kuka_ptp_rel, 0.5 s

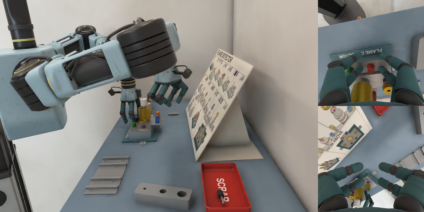R joints 111 48 -101 112 -75 90 42, 430 -166 166, 0 -1 -100, -94 -34 0, 27, tips 19 -22 110, 19 22 109, -19 22 109, -19 -22 109. L joints 112 35 -119 119 -82 68 127, 385 102 53, 0 0 -100, 65 76 -1, 39, tips 19 27 132, 19 -28 131, -19 -26 131, -19 26 131. Torso joints 672. Base. Camera 82 -861 423, 39 87 -31, 90 -43 -8

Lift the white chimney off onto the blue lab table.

R: GRIP(26.9)
L: PTP_REL {A1 4.02, A2 1.63, A3 4.45, A4 0.44, A5 5.60, A6 5.37, A7 -6.75}
L: GRIP(36.9)
L: SET_thumb({thumb_x 0.0, thumb_y -1.1, thumb_z 0.0})
L: SET_index({index_x 0.0, index_y 1.4, index_z -0.2})
